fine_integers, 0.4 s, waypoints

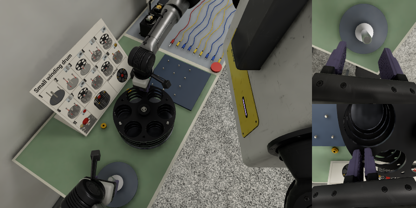R 303 -235 151, 0 0 -100, 30 95 0, 7. L 416 148 164, -5 -31 -95, -99 17 0, 62. Base. Camera 243 225 880, 1 -46 -89, -100 -1 -1
30278,-23471,15075,4815,31018,-6,722,41579,14755,16384,18562,-22026,2987,6227,0,0,0

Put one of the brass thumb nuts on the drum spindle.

30256,-23450,15087,16302,26827,-26,5,41563,14752,16382,18562,-22025,2984,6227,-6,-13,-4
